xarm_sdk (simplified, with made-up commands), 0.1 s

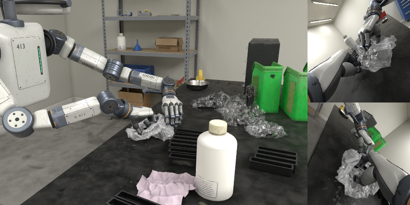R 508 122 24, 24 26 -94, 40 85 34, 31, tips 15 27 124, 24 73 126, 6 74 126, -10 40 65, -21 39 59. L 559 211 23, 22 -46 -86, -37 78 -51, 0, tips 15 -45 125, 20 -58 127, 3 -45 124, -12 -47 122, -28 -49 110. Camera 890 -741 425, -37 88 -29, 92 38 -1
right.set_servo_cartesian([507.7, 121.7, 23.9, 160.2, 6.0, 152.6])
right.set_gripper_position(276)
right.move_thumb(15.0, 27.5, 124.5)
right.move_index(23.8, 73.2, 125.8)
right.move_middle(6.1, 74.2, 125.5)
right.move_ring(-9.5, 40.3, 65.5)
right.move_little(-21.3, 39.0, 59.5)
left.set_servo_cartesian([559.3, 211.5, 23.4, -149.2, 0.0, -154.7])
left.set_gripper_position(0)
left.move_thumb(14.9, -45.3, 125.0)
left.move_index(20.2, -57.7, 127.0)
left.move_middle(3.5, -44.9, 124.4)
left.move_ring(-12.4, -46.9, 121.7)
left.move_little(-27.8, -49.0, 109.5)

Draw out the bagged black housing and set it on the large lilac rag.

right.set_servo_cartesian([506.2, 118.2, 22.8, 158.1, 6.0, 152.4])
right.set_gripper_position(0)
right.move_thumb(17.5, 49.7, 115.9)
right.move_index(22.4, 55.5, 121.3)
right.move_middle(5.6, 56.9, 120.6)
right.move_ring(-9.5, 40.3, 63.0)
right.move_little(-20.8, 39.0, 57.0)
left.set_servo_cartesian([559.6, 212.0, 23.2, -149.3, 0.0, -154.7])
left.move_thumb(18.5, -74.0, 111.7)
left.move_index(19.5, -37.3, 118.8)
left.move_middle(5.0, -40.3, 121.4)
left.move_ring(-12.4, -47.6, 121.7)
left.move_little(-27.7, -49.4, 109.5)
